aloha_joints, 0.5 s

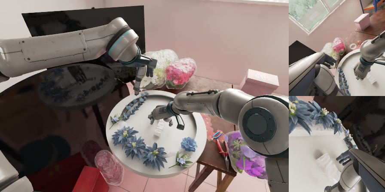R joints 122 -13 21 76 44 -35 -99, 564 95 32, 23 -7 -97, -10 99 -9, 81, tips 15 -1 123, 21 94 122, 4 94 124, -12 94 121, -30 93 103. L joints 152 54 50 115 77 76 -153, 519 169 309, 0 0 -100, -99 10 0, 93, tips 15 10 122, 21 -103 119, 4 -105 123, -13 -106 119, -28 -102 98. Torso joints 670. Camera 128 28 631, 69 25 -68, 34 -94 0
[2.657, 0.948, 0.874, 2.000, 1.347, 1.322, -2.673, 1.00, 0.015, 0.010, 0.122, 0.021, -0.103, 0.119, 0.004, -0.105, 0.123, -0.013, -0.106, 0.119, -0.028, -0.102, 0.098, 2.122, -0.235, 0.368, 1.330, 0.760, -0.609, -1.734, 0.87, 0.015, -0.001, 0.123, 0.021, 0.094, 0.122, 0.004, 0.094, 0.124, -0.012, 0.094, 0.121, -0.030, 0.093, 0.103, 0.670]

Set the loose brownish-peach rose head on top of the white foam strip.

[2.657, 0.948, 0.874, 2.000, 1.347, 1.322, -2.673, 1.00, 0.015, 0.010, 0.122, 0.021, -0.103, 0.119, 0.004, -0.105, 0.123, -0.013, -0.106, 0.119, -0.028, -0.102, 0.098, 2.122, -0.235, 0.367, 1.330, 0.760, -0.609, -1.733, 0.98, 0.015, -0.006, 0.122, 0.021, 0.099, 0.120, 0.004, 0.101, 0.123, -0.012, 0.102, 0.119, -0.028, 0.099, 0.100, 0.670]
